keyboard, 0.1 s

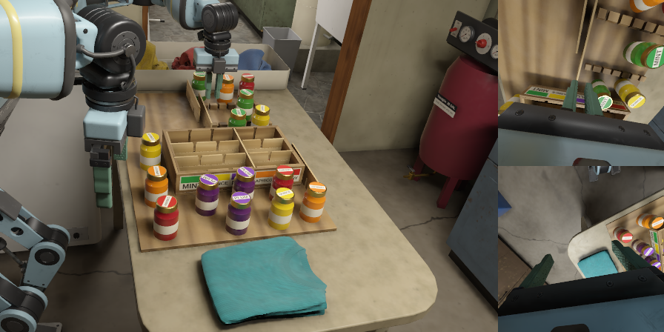R -146 431 581, 0 100 0, -4 0 100, 110. L -23 571 1185, 0 100 0, 96 0 28, 14. Base. Camera 1470, 7 55 83, 99 -13 0

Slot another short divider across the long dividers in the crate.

L> a3 f3 w6
